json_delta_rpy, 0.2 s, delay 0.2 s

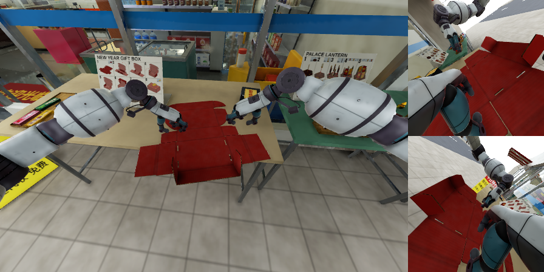R 697 -169 910, 19 5 -98, -1 100 5, 29, tips 24 24 134, 25 93 135, 8 54 92. L 713 153 839, -1 -6 -100, -1 100 -6, 30, tips 24 -24 133, 24 -93 135, 9 -54 93. Base. Head 0 48. Camera 228 0 1344, 67 0 -74, 0 -100 0

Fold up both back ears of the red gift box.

{"right": {"position": {"x": 9.5, "y": -4.8, "z": -37.4}, "rotation": {"roll": 0.9, "pitch": 4.3, "yaw": 0.2}}, "left": {"position": {"x": 4.5, "y": 8.4, "z": -2.8}, "rotation": {"roll": -0.4, "pitch": 0.0, "yaw": 0.0}}}
